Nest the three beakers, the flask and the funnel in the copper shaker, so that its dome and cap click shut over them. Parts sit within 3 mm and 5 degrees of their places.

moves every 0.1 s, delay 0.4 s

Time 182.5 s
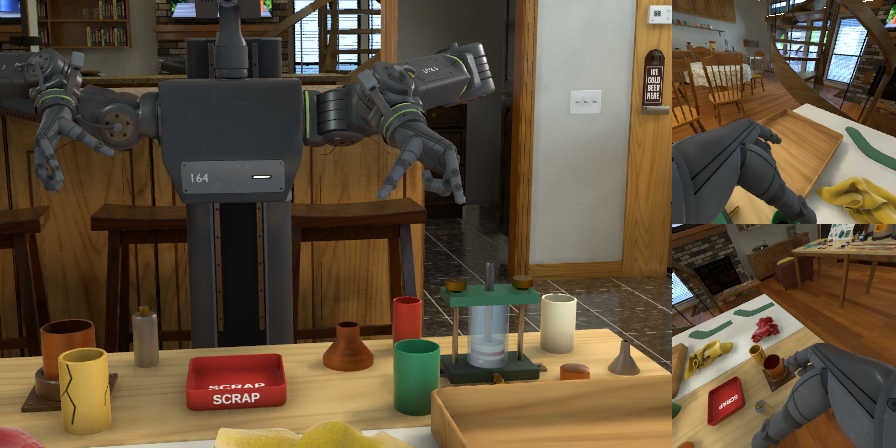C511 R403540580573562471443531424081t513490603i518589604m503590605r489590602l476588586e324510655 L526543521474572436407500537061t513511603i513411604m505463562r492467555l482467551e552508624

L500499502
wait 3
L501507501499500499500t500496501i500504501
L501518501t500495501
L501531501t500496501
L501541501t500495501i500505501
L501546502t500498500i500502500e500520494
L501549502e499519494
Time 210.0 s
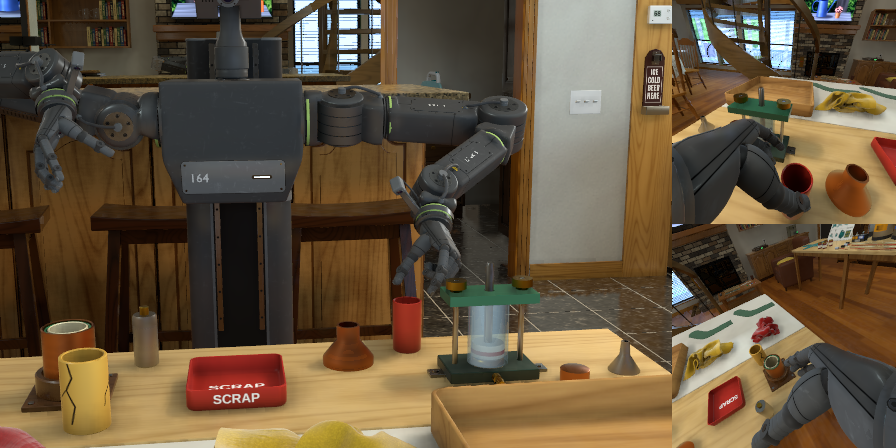C511 R403540580573562471443531424081t513490603i518589604m503590605r489590602l476588586e324510655 L529587576446573458438500578042t513498605i513424605m505463562r492466556l482467550e578534674

L497507498
L495514496500500501500
L494517496
L496515498
L498510500
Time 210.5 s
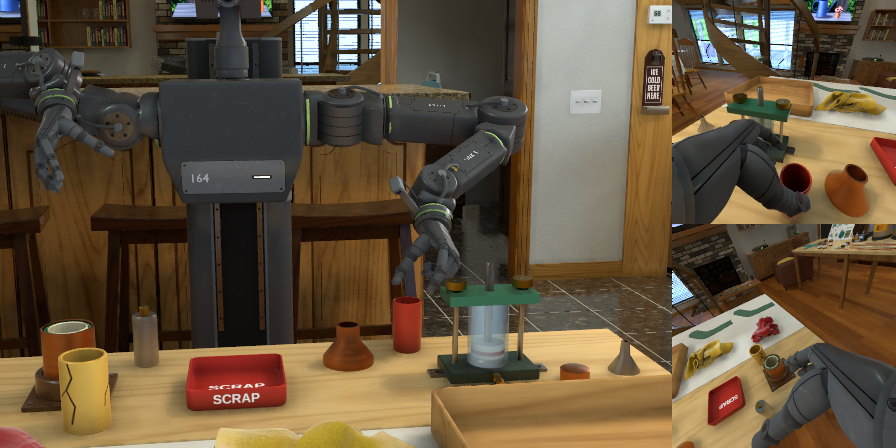C511 R403540580573562471443531424081t513490603i518589604m503590605r489590602l476588586e324510655 L529587576446573457438500578042t513498605i513424605m505463562r492466556l482467550e578534673

hold
hold
hold
L499499500t500498500i500503500
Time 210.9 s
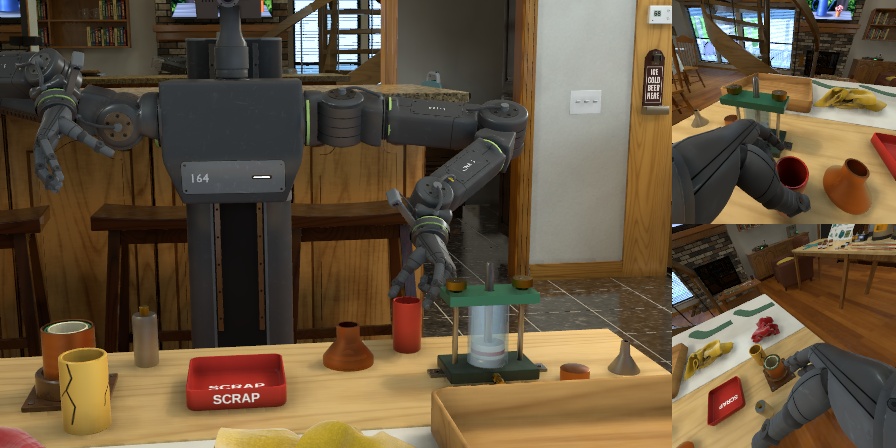C511 R403540579573562471443531424081t513490603i518589604m503590605r489590602l476588586e324510655 L527592575446572458438499579042t513498605i513424605m505463562r492466556l482467550e578536670

L498498499t500492500i500509500
Lt500489500i500513500
Lt500489500i500512500
Lt500491500i500511500
Lt500502500i500501500
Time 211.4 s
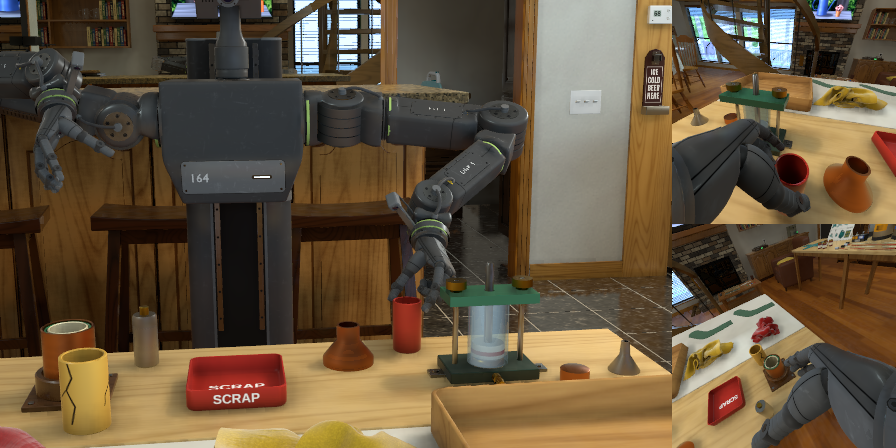C511 R403540580573562471443531424081t513490603i518589604m503590605r489590602l476588586e324510655 L527593575446572458438499579041t513497605i513425605m505463562r492466556l482467550e578536669

Lt501496499i501506499r500500499l500500499
Lt501489498i502512497m500500497r500500497l500500498
L500496501t501483498i502515497l501500498
L500488501t501484498l501500498
L497477500t501482497i501516496m500500497r500500498l501499498
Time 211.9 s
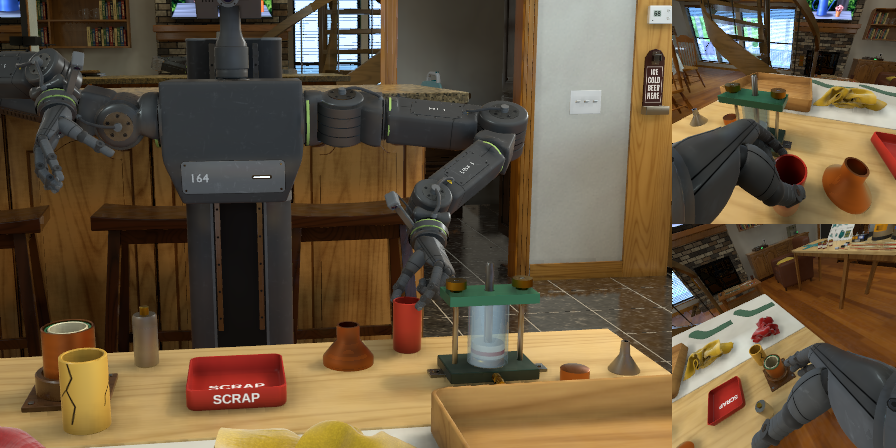C511 R403540580573562471443531424081t513490603i518589604m503590605r489590602l476588586e324510655 L527592574446572458438499578027t512489605i512436606m505463562r492466556l482467550e578536669

L491465498500501500500i501517496r500500498
L479456493500503500500i502517496m500500497r500500498l500500498
L462451487500505500500m500500497r500500498l500500498
L448452481500507500500e492496457
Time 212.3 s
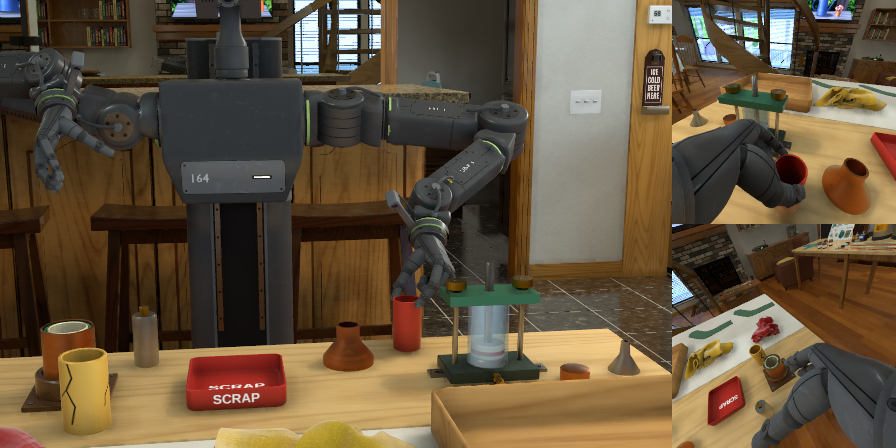C511 R403540580573562471443531424081t513490603i518589604m503590605r489590602l476588586e324510655 L527590574446572458438499579025t513488604i513437605m505463559r492466553l482467548e578535670

L436458477499508500500m500500498r500500498l500500498e485496442
L431466475499508500500
L427473474500508500500
L426478474500508500500m500499499r500499499l500499499
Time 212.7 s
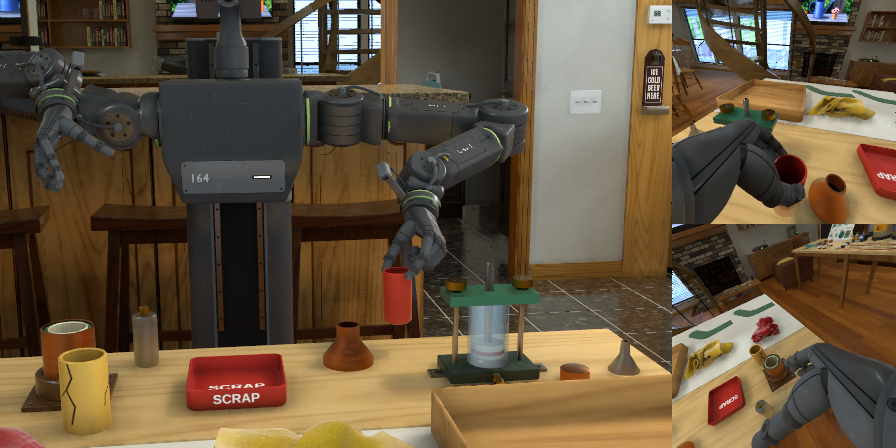C511 R403540580573562471443531424081t513490603i518589604m503590605r489590602l476588586e324510655 L521578572445572459440499580025t513488604i513437605m505463556r492466551l482466546e578534667

L425481474500508500500e458495433
L424485473499509500500e452495437
L423488473499509500500e448494442
L423491473499509501500r499499499l500499499e444498448
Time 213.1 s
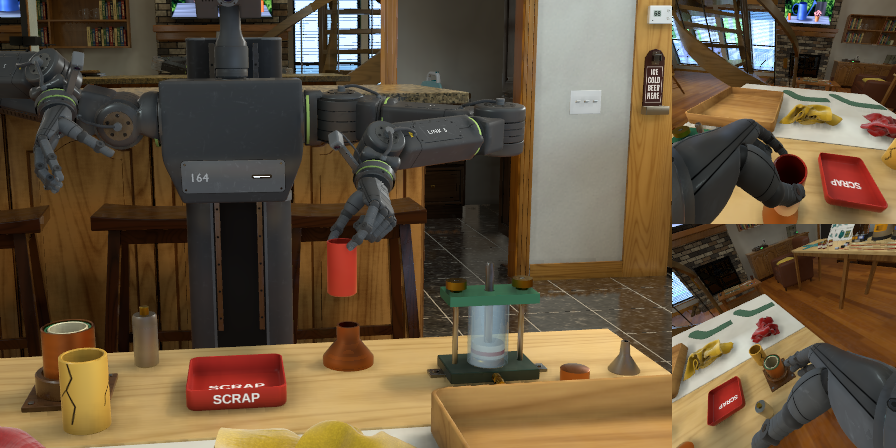C511 R403540580573562471443531424081t513490603i518589604m503590605r489590602l476588586e324510655 L496565562441573465448499586025t513488604i513437605m505463554r492467549l482466544e569533640

L424493473499509501500e440497453
L424496472499509501500
L424499472499508500500
L424501472500508500500e429503469
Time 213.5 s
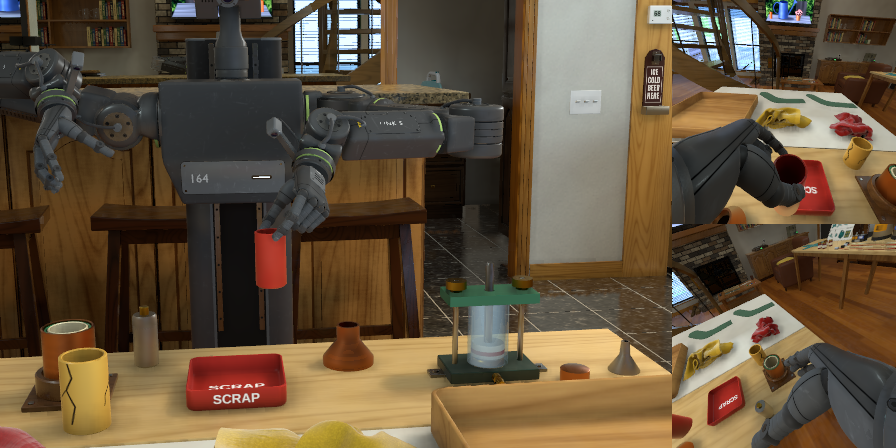C511 R403540580573562471443531424081t513490603i518589604m503590605r489590602l476588586e324510655 L470560553438573471458500591025t513488604i513437605m505462553r492466548l482465543e552531620

L424504473500507500500e426503475
L427507474499507501500e426502481
L431512475499505501500
L444514479499504501500
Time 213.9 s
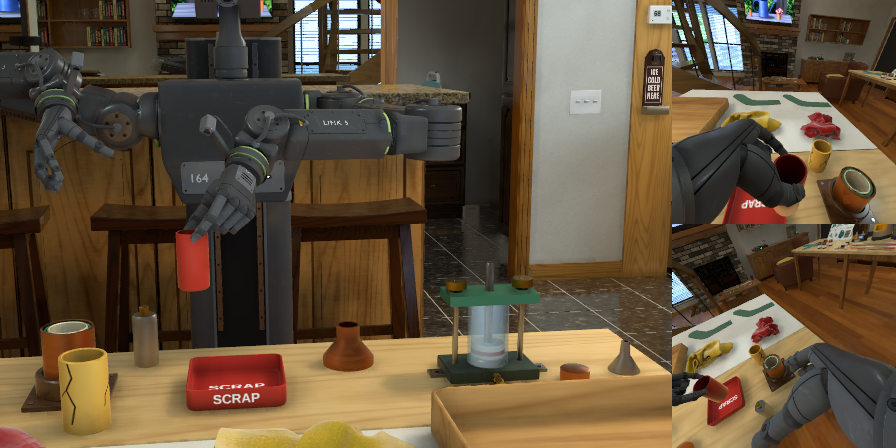C511 R403540580573562471443531424081t513490603i518589604m503590605r489590602l476588586e324510655 L447559544435573477466500594025t513488604i513437605m505462553r491465547l482465543e536531609

L459516485499503501500
L476514490
hold
L498504498
